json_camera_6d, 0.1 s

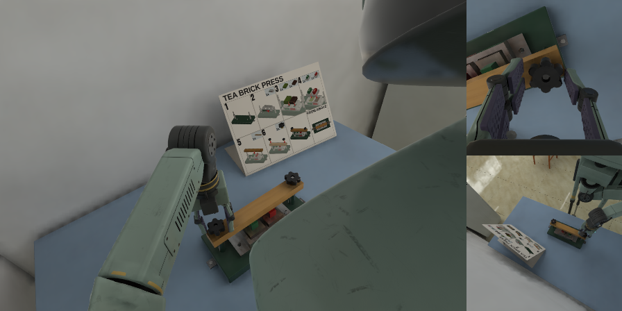R -41 164 607, 12 75 65, -97 22 -8, 51. Base. Camera 665, -12 -75 -65
{"arm": {"position": [-0.041, 0.164, 0.607], "rotation": [0.202, 0.626, -0.753, -0.972, 0.223, -0.076], "gripper": 0.051}, "base": [0.000, 0.000, 0.000]}

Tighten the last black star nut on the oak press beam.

{"arm": {"position": [-0.041, 0.164, 0.607], "rotation": [0.642, 0.444, -0.626, -0.757, 0.495, -0.426], "gripper": 0.051}, "base": [0.000, 0.000, 0.000]}
